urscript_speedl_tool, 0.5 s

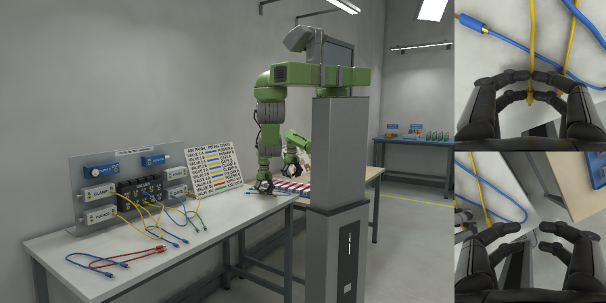R 387 474 1863, 1 100 0, 95 -1 31, 26, tips 19 -21 131, 18 21 131, -18 21 131, -18 -21 131. L 213 560 1812, 0 100 0, 97 0 25, 0, tips 18 9 131, 18 -7 131, -18 -12 130, -18 12 130. Base. Camera 578, 0 16 99, 100 2 0

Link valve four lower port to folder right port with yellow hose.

speedl(in_tool([-0.023, -0.078, 0.030, 0.00, 0.00, 0.00]), a=5) # right
rq_move(203) # right
set_thumb([0.000, 0.000, 0.000]) # right
set_index([0.000, 0.000, 0.000]) # right
set_middle([0.000, 0.000, 0.000]) # right
set_ring([0.000, 0.000, 0.000]) # right
speedl(in_tool([-0.091, -0.040, -0.031, 0.01, 0.00, 0.22]), a=5) # left
rq_move(254) # left
set_thumb([0.000, 0.000, 0.000]) # left
set_index([0.000, 0.000, 0.000]) # left
set_middle([0.000, 0.000, 0.000]) # left
set_ring([0.000, 0.000, 0.000]) # left
set_base([0.000, 0.000, 0.000])
